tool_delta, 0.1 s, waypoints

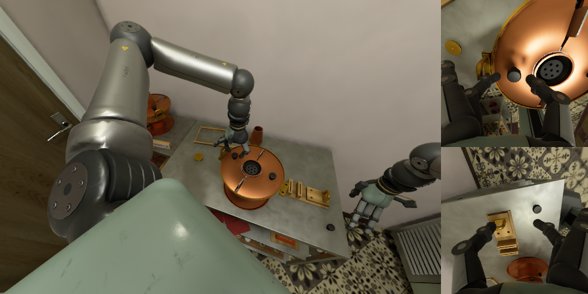R 526 586 212, -1 100 0, -44 0 -90, 66, tips 0 -42 145, 23 103 129, 0 41 147, -23 102 130. L 64 505 408, 2 100 -3, 81 -3 -59, 44, tips 0 30 145, 23 -98 133, 0 -32 147, -23 -97 134. Base. Head 43 49. Camera 728, 0 75 66, 100 0 0

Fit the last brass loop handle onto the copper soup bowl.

R472470513501500499501t500499500i500499500m500501500r500499500 L504496469501500488497t500501500i500497497m500504500r500495496 B500501500 E498500
